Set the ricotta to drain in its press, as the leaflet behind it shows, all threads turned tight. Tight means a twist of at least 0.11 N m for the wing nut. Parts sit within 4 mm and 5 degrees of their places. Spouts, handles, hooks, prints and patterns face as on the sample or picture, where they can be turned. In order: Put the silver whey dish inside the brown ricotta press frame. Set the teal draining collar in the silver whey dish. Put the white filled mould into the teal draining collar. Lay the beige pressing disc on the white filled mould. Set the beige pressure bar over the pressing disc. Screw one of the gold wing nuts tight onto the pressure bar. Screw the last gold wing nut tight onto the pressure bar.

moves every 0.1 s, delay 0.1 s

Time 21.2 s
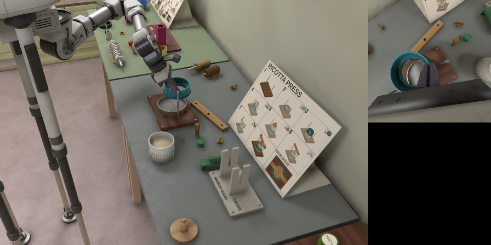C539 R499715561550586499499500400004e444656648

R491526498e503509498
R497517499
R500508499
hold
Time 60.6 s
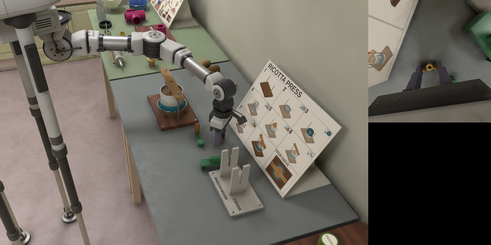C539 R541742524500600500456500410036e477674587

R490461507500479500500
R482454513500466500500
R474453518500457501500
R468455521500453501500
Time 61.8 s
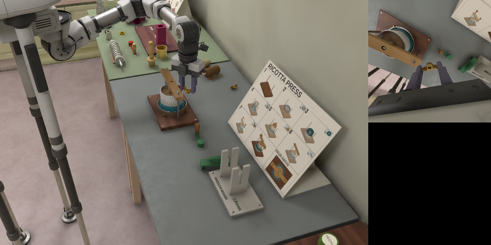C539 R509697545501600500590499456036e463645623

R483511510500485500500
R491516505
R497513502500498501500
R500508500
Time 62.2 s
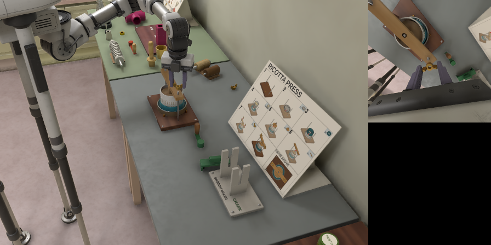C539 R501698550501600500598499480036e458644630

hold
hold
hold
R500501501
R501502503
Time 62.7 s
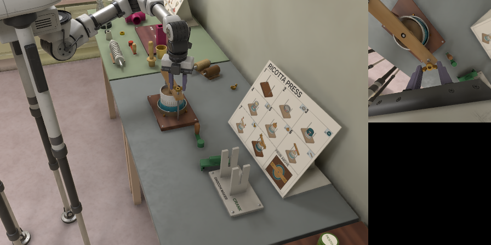C539 R501701550500600500598500480036e458645630

R501503505
R501504505
R500504503
R500504501501500500500
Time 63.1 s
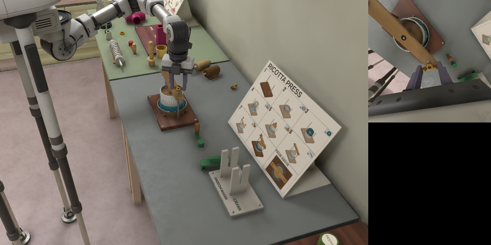C539 R501702551500600500598500480036e458645631

R500504500
R500504499
R500504499
R500507499
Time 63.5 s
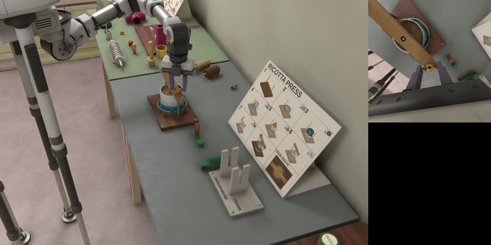C539 R501703552500600501598500480036e458645631

R500500500
hold
hold
hold
hold
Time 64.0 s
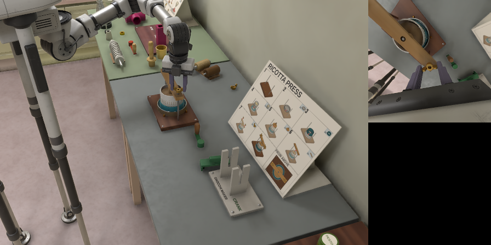C539 R502703552500600501598500480036e458645630

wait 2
R499500500
R499499500499500500500
hold
R499501500
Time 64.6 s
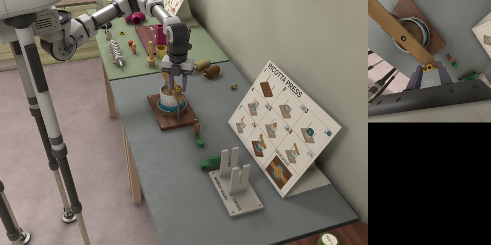C539 R501703552500600500598500480036e458645631

R499504500
R500506500
R500508500
R500500500
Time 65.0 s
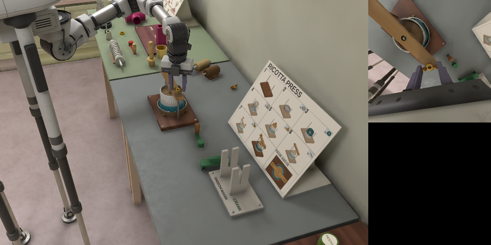C539 R501703552501600500598499480036e457645631

hold
hold
hold
hold
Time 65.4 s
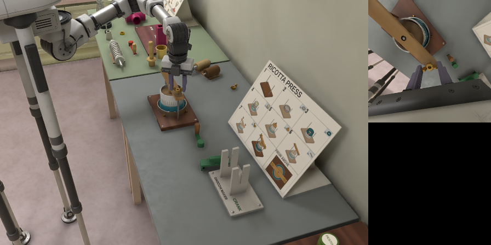C539 R501703551500600500598500480036e457645631

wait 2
R501499501
hold
R501500501
R500502500
R500504499
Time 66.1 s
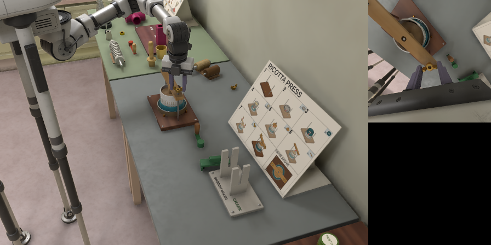C539 R501703552500600500598500480036e457645631

R500506499
R500506500
R500506500
R500500500
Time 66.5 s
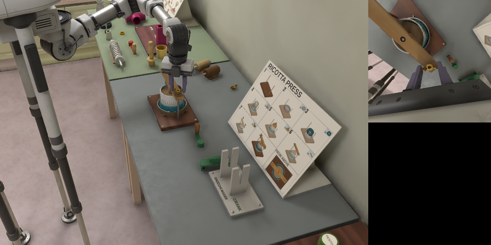C539 R501704552500600500598499480036e457646631

hold
hold
hold
hold
hold
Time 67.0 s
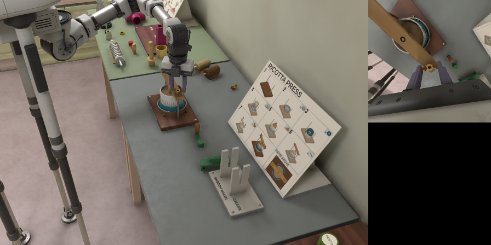C539 R501704552500600500598500480036e457646631

R500500499500511500500
R500501499500525500500
R500501499500541500500
R500502499500552500500
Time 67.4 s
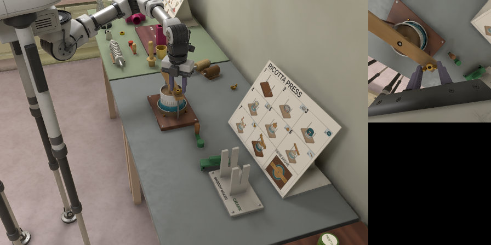C539 R501704552500600500591500459036e458647631

R501502499500558500500
R501502499500560500500
R501502498500561500500e504516500
R500502498500561500500
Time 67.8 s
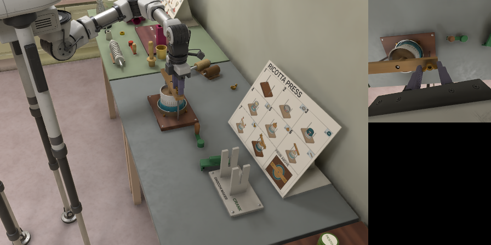C539 R501704552500600500535500406036e459651631

R500502498500560500500
R500502498500560500500
R500502498500560500500
R500501498500561500500
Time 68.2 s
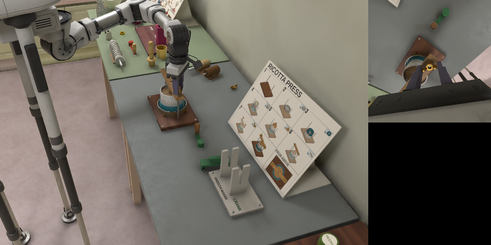C539 R501704552500600500455500411036e460655631

R500501498499561500500
R500500498499560500500
R499499499499560499500
R500498498499558500500
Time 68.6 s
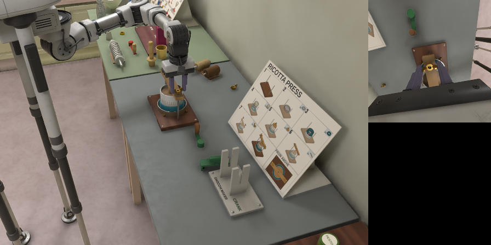C539 R501704551500600501404500473036e461658631

R499498498500545500500e499492500
R500497498500530500500
R500497498500515500500
hold
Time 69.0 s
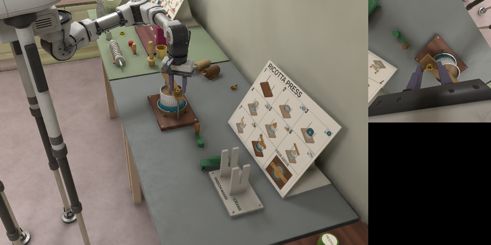C539 R501704551500600500404500528036e460657631

hold
R500500500
hold
hold
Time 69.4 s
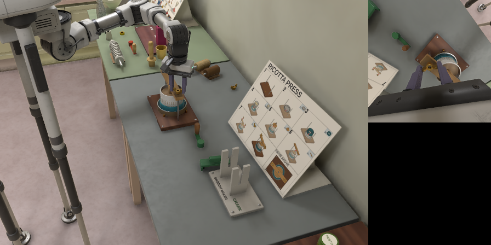C539 R501704551500600500405500530036e460658631

hold
R500500499500500500511
hold
hold
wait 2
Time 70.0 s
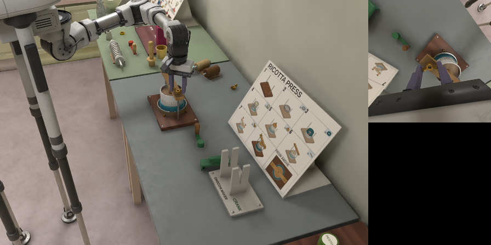C539 R501704551500600500405500530044e460658631

hold
R500500501
R502498508
R506497515
R515497513
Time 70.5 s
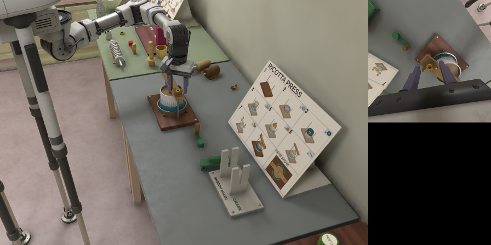C539 R501704552500600500405500530047e460658632

R523499505
R525500497500494500500
R522501494500486500500
R515500488500480500500
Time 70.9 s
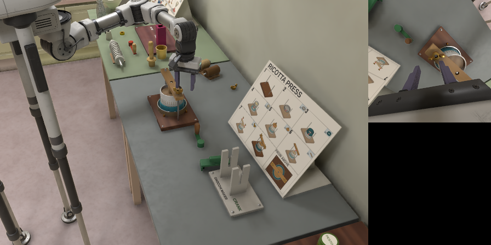C539 R509704555500600500404499528047e461657630

R507500483500479499500
R498500481500479499500
R491500483500479500500
R485500491500479500500
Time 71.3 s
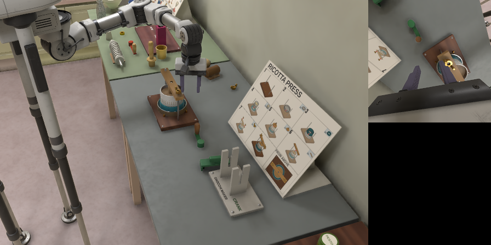C539 R512704549500600500400500500047e464656625

R481500501500479500500
R480500514500479500500
R482500523500479500500
R489500528500479500500e483502524
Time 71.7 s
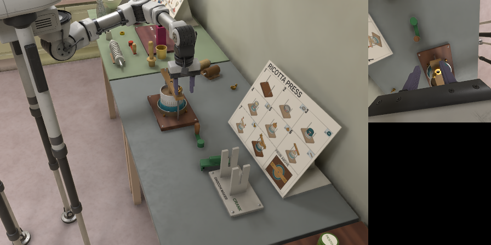C539 R506704549500600501404500471047e462654628

R496500529500479500500
R505500523500479501500
R512500515500479501500
R517500504500479500500
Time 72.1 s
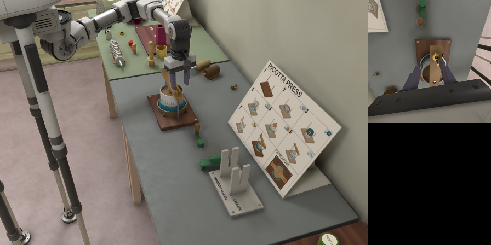C539 R503704560500600500417500444048e456654636

R519501495500479500500
R515501486500480500500
R508500481500480500500
R496500482500479499500
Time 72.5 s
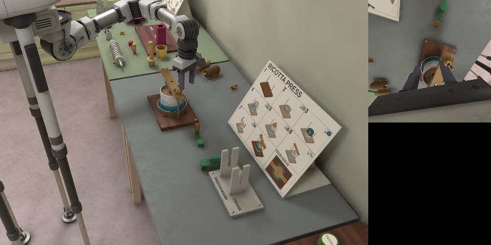C539 R510704559499600500437500423047e458653632

R486500486500479499500
R476500494500479500500
R471500502500479500500
R471500510500479500500
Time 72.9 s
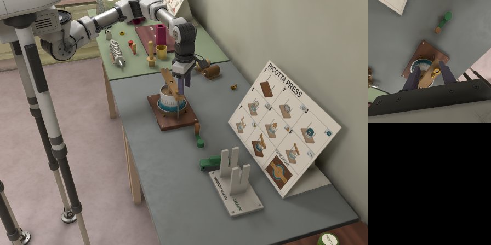C539 R506704553500600500462500408047e459651631

R476500516500479500500
R486500519500479501500
R497500519500479501500e488499513
R508500515500479501500e494500507
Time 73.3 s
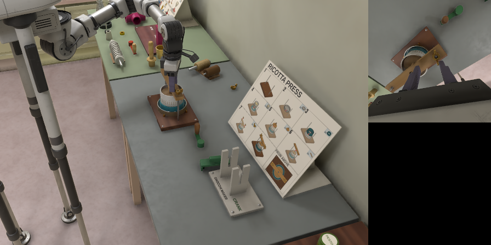C539 R496704558501600500490500400048e453648638

R516500510500479500500e500499500
R520500502500480500500
R519500494500480500500
R511500485500479500500
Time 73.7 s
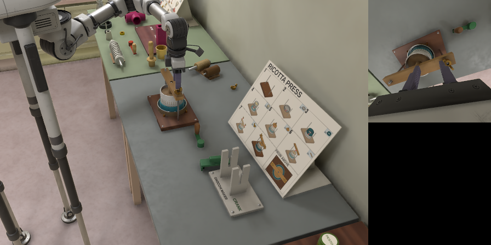C539 R501704563500600500519500402047e452648639

R501501480501479500500
R489500478501479500500
R481500479500479500485
R488500484500479500500
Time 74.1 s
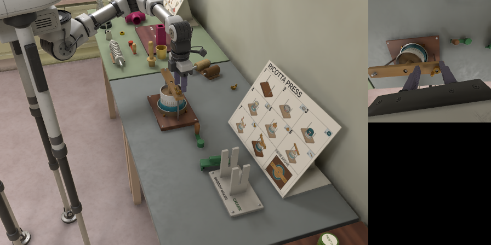C539 R502704556500600501547501412047e456645633

R501500490500480500500
R508500496500486500500
hold
hold
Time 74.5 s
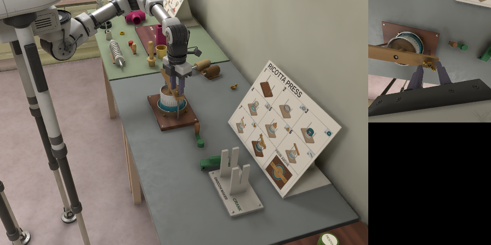C539 R501704551500600501568501427032e457643630

hold
hold
hold
hold
R501501501500508500500
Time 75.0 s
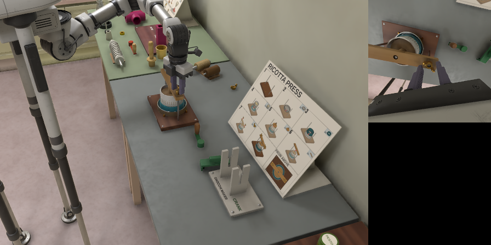C539 R501704551500600500569500427032e457643630

R501501502500518500500
R501501501500534500500
R500501501500548500500e503515502
R500501500500555500500
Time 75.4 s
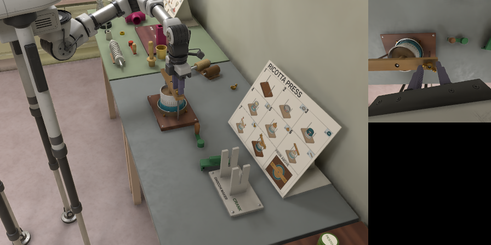C539 R501704552500600501542501409032e457644631

R500500500499554500500
R500500500500542500500
R500500500500529500500
R500500500500521500500
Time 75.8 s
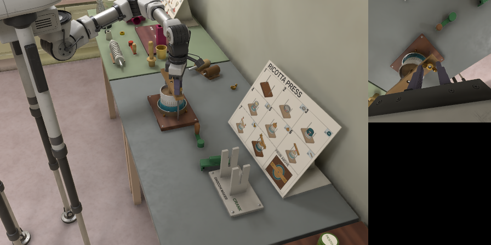C539 R501704552500600500477500403032e458650631

R500500500500519500500
R500500500500519500500
R500500500500521500500
R500500500500533500500
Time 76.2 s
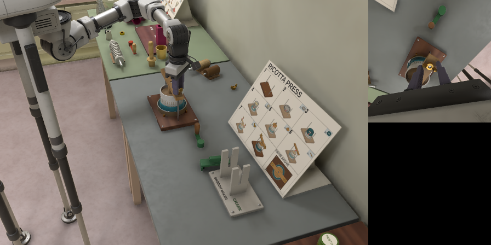C539 R501704552500600500452500413032e459651631

R500500500500544500500
R500500500500540500500
R500500500500529500500
R500500500500521500500
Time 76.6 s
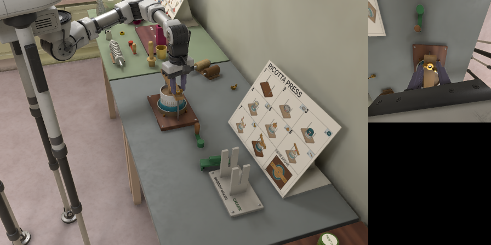C539 R501705552500600500415500448032e459654631

R500500500500519500500
R500500500500518500500
R500500500500521500500
R500500500500533500500
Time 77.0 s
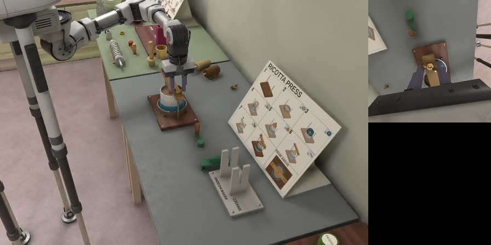C539 R501705552500600500404500472032e460655631

R500500501500547500500e502509499
R500500501500555500500
R500500500500556500500
R500500500500556500500
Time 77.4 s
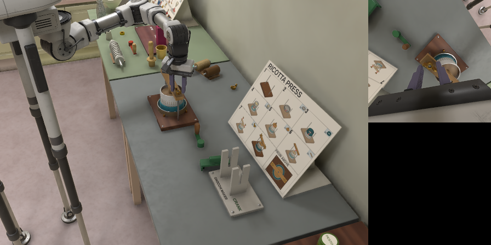C539 R501705552500600500406500535032e460658632

R500500500500557500500
R500501500500557500500e500496499
R500501500500557500500
R500500500500557500500e500496499
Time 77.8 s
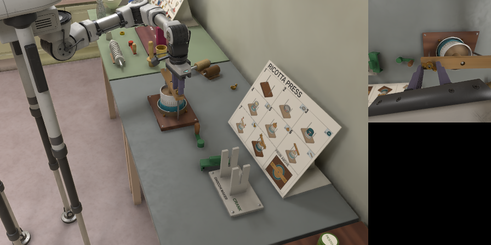C539 R501705552500600500459500591032e460659631

R500500500500557500500
R500500500500557500500
R500500500500555500500
R500500500500543500500
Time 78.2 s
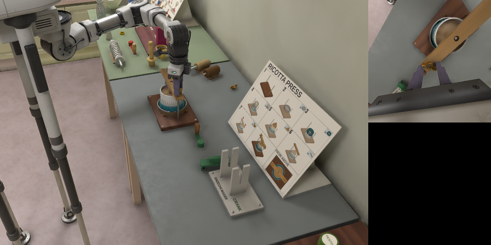C539 R501705552500600500536500593033e460660631

R500500500500528500500
R500500500500486500500
hold
hold
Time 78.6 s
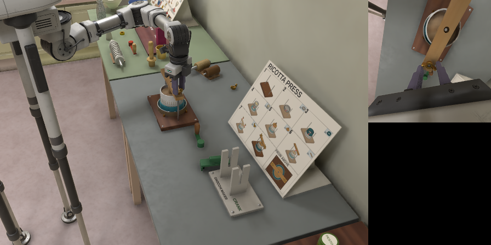C539 R502705551500600500548500588032e461661631

hold
hold
R500500500500516500500
R500500500500529500500
R500500500500524500500
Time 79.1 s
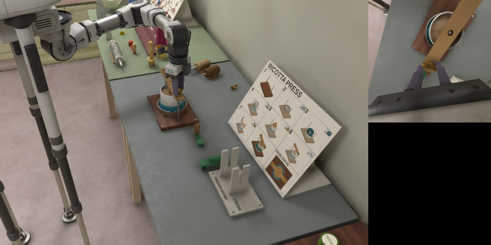C539 R501705552500600500551500586032e461660631

hold
R498500502500503500500
hold
hold
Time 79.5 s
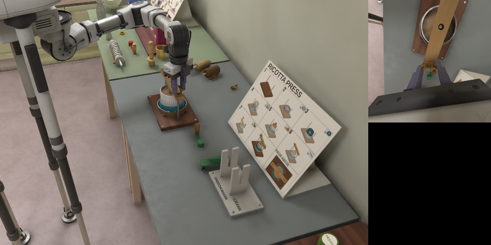C539 R502705551500600499567500574034e461661631

R500500500500500500500
hold
hold
hold
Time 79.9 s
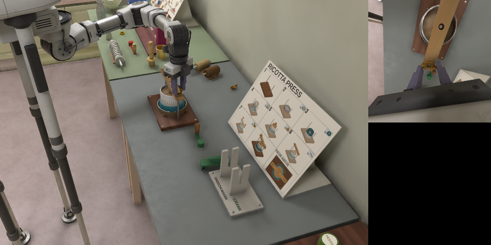C539 R502705551500600499567501574034e461661631

R500500500500500500500
hold
hold
hold
R499500501501495501522
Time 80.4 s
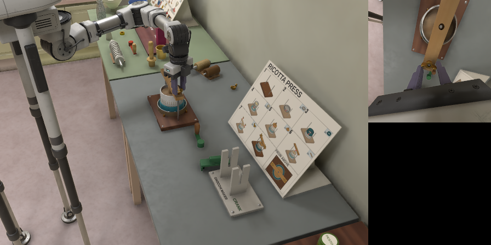C539 R502705551500600499566501575033e461661631

R498499502501488501500
R498494502501489501500
R498488501
R501479503501498500500
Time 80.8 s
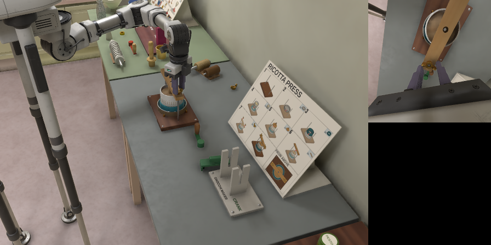C539 R502704552500600500557501582035e461660631

R506476508501496500500e495478502
R516480519501485501500e491473505
R525488531501472503500e490478507
R531499539501460504500
